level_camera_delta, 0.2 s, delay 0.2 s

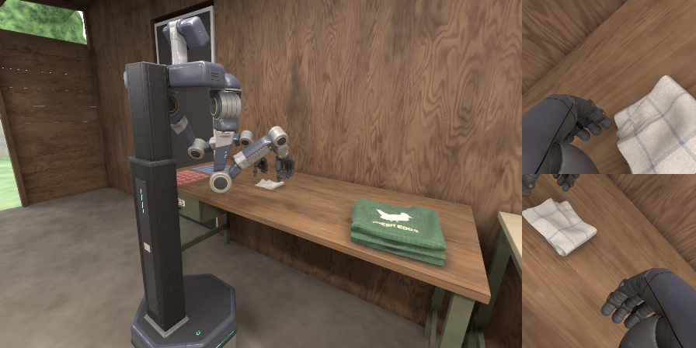R 103 322 1128, 0 100 0, 39 0 92, 40, tips 15 19 124, 21 74 125, 4 74 125, -13 75 122, -28 77 110. L 4 370 1391, -1 100 -1, -61 -1 -79, 80, tips 15 1 124, 21 -94 125, 4 -95 125, -13 -95 122, -27 -95 107. Base. Camera 1243, 1 26 97, 100 -2 0

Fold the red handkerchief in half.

R496498500500500499501t500500500i500500500m500500500r500500500l500500500 L496499500500500500501t500499500i500500500m500499500r500500500l500500500 B441574500
